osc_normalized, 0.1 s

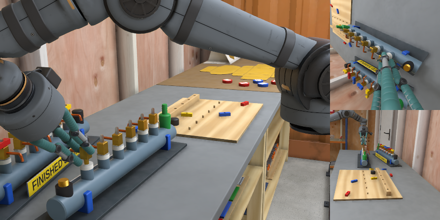R 616 117 125, -2 -69 -72, -85 39 -35, 21. Base. Camera 179 686 397, 39 -88 -27, -92 -40 -2

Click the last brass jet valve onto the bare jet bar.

[-0.001, -0.001, -0.038, 0.000, 0.000, 0.000, 1.00, 0.000, 0.000, 0.000]
